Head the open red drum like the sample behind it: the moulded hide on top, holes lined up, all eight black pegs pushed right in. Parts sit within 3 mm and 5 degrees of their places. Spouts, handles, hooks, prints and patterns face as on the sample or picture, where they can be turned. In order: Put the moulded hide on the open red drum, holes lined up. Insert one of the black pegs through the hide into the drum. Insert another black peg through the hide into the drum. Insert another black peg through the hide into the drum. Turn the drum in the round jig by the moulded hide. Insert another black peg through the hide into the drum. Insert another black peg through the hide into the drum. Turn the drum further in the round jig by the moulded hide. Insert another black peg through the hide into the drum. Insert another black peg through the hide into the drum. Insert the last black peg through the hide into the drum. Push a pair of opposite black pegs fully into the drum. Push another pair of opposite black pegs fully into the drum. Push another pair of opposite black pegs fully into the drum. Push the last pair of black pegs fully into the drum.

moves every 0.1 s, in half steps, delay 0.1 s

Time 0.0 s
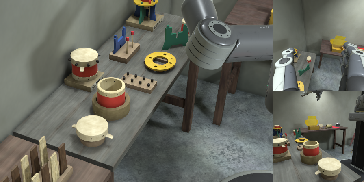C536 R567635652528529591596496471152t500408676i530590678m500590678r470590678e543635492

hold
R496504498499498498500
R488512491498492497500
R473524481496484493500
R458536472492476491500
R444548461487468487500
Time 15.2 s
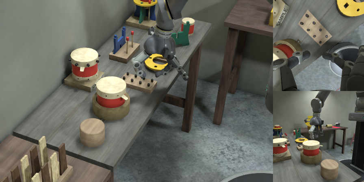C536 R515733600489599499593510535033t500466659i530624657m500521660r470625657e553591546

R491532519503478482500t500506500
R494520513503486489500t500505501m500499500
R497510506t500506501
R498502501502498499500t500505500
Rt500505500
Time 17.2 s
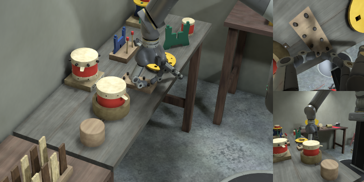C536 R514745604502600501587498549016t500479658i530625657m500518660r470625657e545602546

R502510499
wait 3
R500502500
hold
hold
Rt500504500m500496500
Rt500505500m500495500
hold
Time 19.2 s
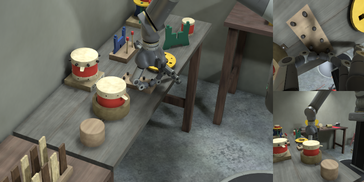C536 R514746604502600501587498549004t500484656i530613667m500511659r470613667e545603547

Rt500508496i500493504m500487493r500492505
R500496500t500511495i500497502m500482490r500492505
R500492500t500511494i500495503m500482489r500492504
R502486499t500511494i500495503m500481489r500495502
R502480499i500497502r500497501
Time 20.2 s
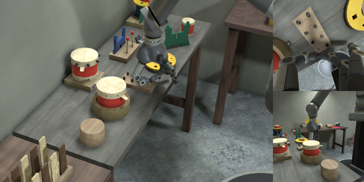C536 R515740599497600506587500550003t500485656i530601674m500511659r470595676e551593540

R513488436524496516500i500499500
R512490435525498518500
R509490441525498518500
R508490451523500515500i500497501
R504490456520500514500
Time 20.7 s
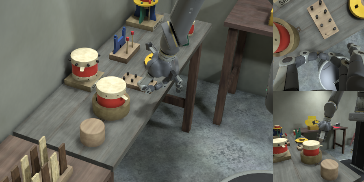C536 R518736583480594527585503553003t500485656i530600674m500511659r470595676e562580537

R501490455521498516500i500496502e514488520
R497490451525500518500e495502473
R488488437532502523500e477518434
R483488431539504526500
R475488438541506527500
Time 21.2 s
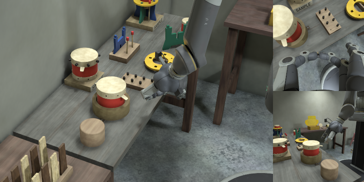C536 R517733568464580548584506554003t500485656i530596676m500511659r470595676e561582528

R466488446545508525500
R455490455547510524500
R444492464548512523500
R434492474549516520500
R428492484547516516500
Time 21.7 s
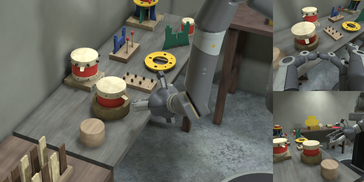C536 R505729556455544578587505548003t500485656i530595676m500511659r470595676e553604496

R431496494542514512500
R440498501535512507500
R456498505524508505500
R474498506514504504500
R488500503
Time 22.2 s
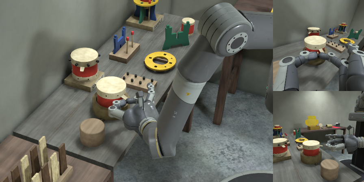C536 R490727555462513592592499538003t500485656i530595676m500511659r470595677e548625486

hold
hold
hold
hold
hold
hold
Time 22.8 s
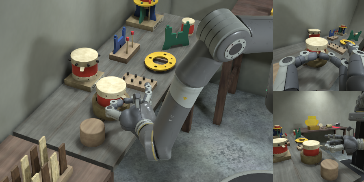C536 R489727555462512592592499538003t500485656i530595676m500511659r470595677e548626486

R499500503
R499500505503500501500
R495500512e494510506
R494500513504500502500e491508512
R494500517e492510510
R492502518
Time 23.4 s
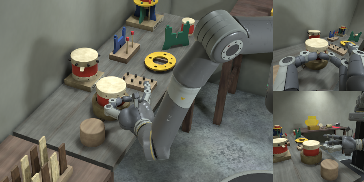C536 R488727558462509592592499538003t500485656i530595676m500511659r470595677e547628488

R491502517
R493502516500500500500
R494500510
R497500506
hold
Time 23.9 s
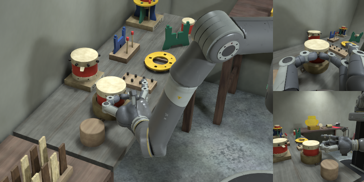C536 R486727561462509592592499538003t500485656i530595676m500511659r470595677e546628490

hold
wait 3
R499500503
R498500504
R497500506
R497500506
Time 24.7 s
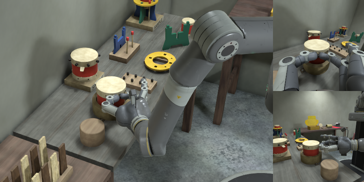C536 R486727562462509592592499538003t500485656i530595676m500511659r470595677e545629490

R499500503
R502500499
R503500498
R503500498t500508496i500499500m500485492
R502500496t500503499i500499500m500495498
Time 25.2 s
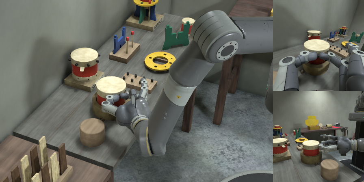C536 R486728562462509592592499538003t500485656i530595676m500511659r470595677e545629490

Rt500499500i500501500m500501500
Rt500498499i500501500m500502499
Rt500497499m500503499
Rt500496499m500503499
hold
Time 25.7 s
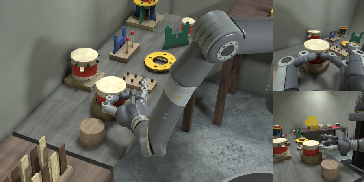C536 R486728562462509592592499538010t500482656i530596676m500515659r470595677e545629490

R502498499t500499500i500506497m500503500r500507497
R502498496t500499501i500516491r500517491
R505498492i500521487r500522486
R508498486i500520486r500519487
R512496481499498498500t500500501i500513490r500514489
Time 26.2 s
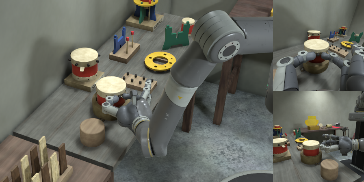C536 R487727560462509592592499538015t500479657i530615665m500518659r470615665e546628488

R521492485496494493500i500509492m500501501r500509493
R531490493489488486500i500506495r500506495
R541488506481478476500
R548486518475470470500
R549488527472468465500e524384583
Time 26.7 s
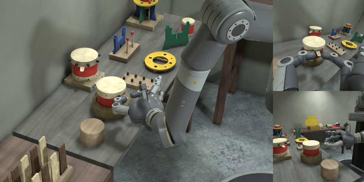C536 R496725560450527582584490554016t500479658i530625657m500518660r470624658e551610494

R545490534473466462500e527388605
R539494538473466462500
R533496541476466463500
R527498542477466465500
R519500547477466465500
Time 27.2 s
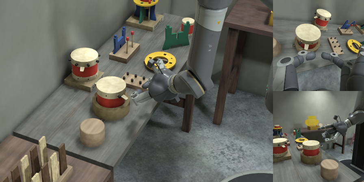C536 R506724569444562555556480580016t500480658i530625657m500518660r470624658e560584523

R512502551476466463500
R504506558478466462500
R497510565480466463500
R488514570480466463500
R479518575482468462500
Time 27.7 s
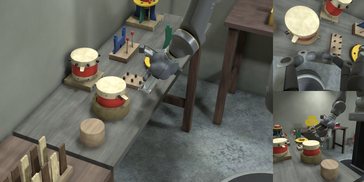C536 R507728584458588524520482596016t500480658i530625657m500518660r470624658e570576550

R471522580485470463500
R462524581486472464500
R457528581487474466500
R455530578489478469500
R457530569491482473500
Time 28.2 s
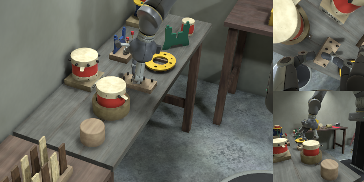C536 R497735605486599506489492599016t500480658i530625657m500518660r470624658e562591571

R459526557493486476500
R469518542495490484500
R479512524498494492500
R492504510
hold
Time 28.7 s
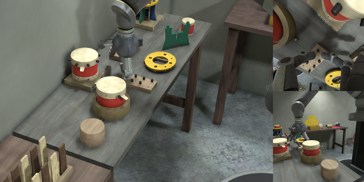C536 R490740615500600501480499598016t500480658i530625657m500518660r470624658e555605578

hold
hold
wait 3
R500502500
R500508500
R500514500
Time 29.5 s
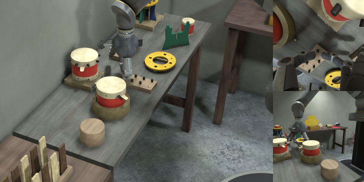C536 R490740615499600502480498598016t500480658i530625657m500518660r470624658e554605577

R499520498
R499522498
R500522500t500504500m500495500
R500514500t500505500
R500508500m500495500
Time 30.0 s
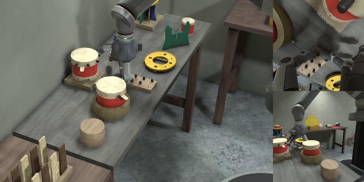C536 R490746615499600502480498598013t500481658i530625657m500517660r470624658e553609578

R500504500t500504500m500494499
Rt500499500m500499499
Rt500501499i500498502m500495497r500499500
Rt500504497i500493506m500491495r500496504
Rt500506496m500488493r500492507
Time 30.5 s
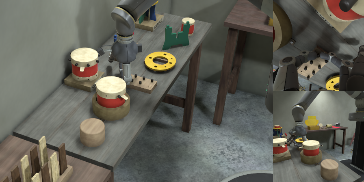C536 R490746615499600502480498598006t500483658i530624657m500513660r470622659e553609578

Ri500492506r500492506
Rt500507497i500492506r500491506
Ri500492506m500489495r500493505
Rt500508496i500492505m500487493r500492505
R500496500t500511494i500492505m500482490r500492505
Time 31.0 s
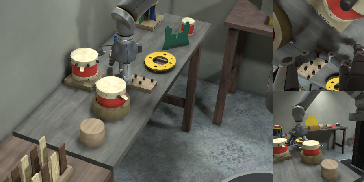C536 R490746615499600502480498598004t500484657i530612667m500512659r470611668e553609578

R500492500i500492505m500482489
R500484500t500512494i500492505m500481489r500494503
R500478500i500492505r500495503
R501476497r500495502
R505476492503502501500r500496502
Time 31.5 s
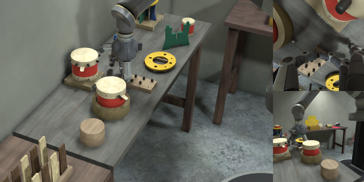C536 R490742615499600502480498598003t500485657i530600674m500512659r470601674e554606577

R517476478505506504500
R529474462508508509500r500496501
R542470445511510514500
R550468431514514520500
R554466422517516525500
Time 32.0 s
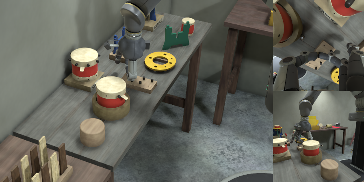C536 R497735605490599509488490599003t500485657i530598675m500512659r470594676e561589566

R553468420516514528500
R546472424515512533500
R537478429515510537500
R526482438513508538500
R518486448512508540500e498494450
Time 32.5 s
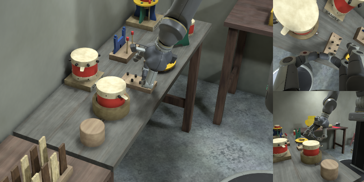C536 R510727585462589525506475597003t500485657i530598675m500512659r470594676e569575543

R511492459509508539500e485508467
R505496465507506540500e472522484
R499498470506504538500e456538484
R494502474506502538500e442552488
R488504477505502539500e435566497
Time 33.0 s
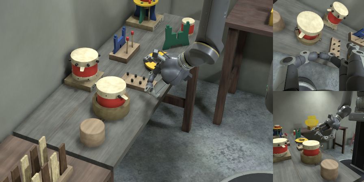C536 R511724575434568534522474594003t500485657i530598675m500512659r470594676e561581537

R486506480503504540500
R479508484502504543500
R476512486500502544500
R474514487500502544500
R472516491499504545500
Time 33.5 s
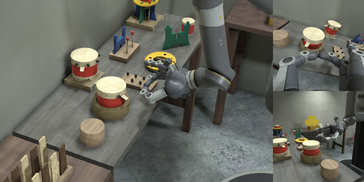C536 R506724570415538537533485593003t500485657i530598675m500512659r470594676e543604539

R468518493497504546500
R473516497498502536500
R481512500500502523500
R491506501498500513500
R497504502
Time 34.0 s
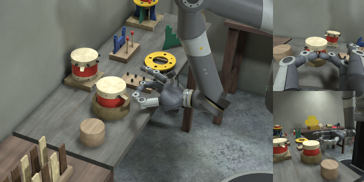C536 R500727568408512538538498592003t500485657i530598675m500512659r470594676e536624544

hold
hold
hold
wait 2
R498500501501500502500
R497500502
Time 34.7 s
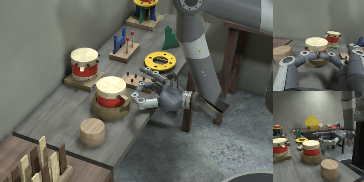C536 R500727568408511538538499593003t500485657i530598675m500512659r470594676e536625545

R490502503501500502500
R487502505502500503500
R485502506
R482502506499500503500
R482502506
